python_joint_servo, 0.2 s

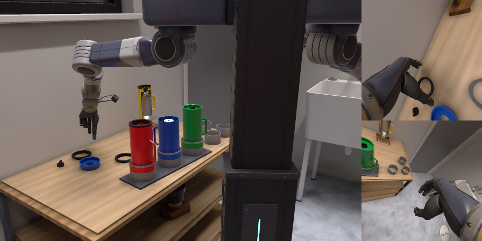R joints 53 67 -63 115 57 -91 30, 475 -183 361, 0 0 -100, 96 28 0, 43, tips 15 17 124, 24 76 125, 6 76 125, -10 40 66, -22 39 59. L joints 66 80 -123 44 100 -29 4, 509 616 110, -14 3 -99, -91 -40 11, 96, tips 15 12 123, 24 -106 124, 6 -106 125, -10 -40 66, -21 -39 60. Torso joints 669. Base. Camera -827 140 615, 95 6 -31, 6 -100 -1
right.servo_j([0.932, 1.170, -1.108, 1.999, 0.988, -1.587, 0.516])
right.gripper.move(0.043)
right.move_thumb(0.015, 0.017, 0.124)
right.move_index(0.024, 0.076, 0.125)
right.move_middle(0.006, 0.076, 0.125)
right.move_ring(-0.010, 0.040, 0.066)
right.move_little(-0.022, 0.039, 0.059)
left.servo_j([1.158, 1.390, -2.151, 0.768, 1.739, -0.508, 0.071])
left.gripper.move(0.096)
left.move_thumb(0.015, 0.012, 0.123)
left.move_index(0.024, -0.106, 0.124)
left.move_middle(0.006, -0.106, 0.125)
left.move_ring(-0.010, -0.040, 0.066)
left.move_little(-0.021, -0.039, 0.060)
torso.move(0.669)
base.move(0.000, 0.000, 0.000)

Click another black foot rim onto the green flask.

right.gripper.move(0.044)
right.move_thumb(0.015, 0.018, 0.124)
right.move_middle(0.006, 0.075, 0.125)
right.move_ring(-0.010, 0.040, 0.065)
right.move_little(-0.021, 0.039, 0.060)
left.servo_j([1.174, 1.286, -2.104, 0.607, 1.816, -0.438, -0.004])
left.move_thumb(0.015, 0.012, 0.124)
left.move_middle(0.006, -0.106, 0.126)
left.move_ring(-0.010, -0.040, 0.065)
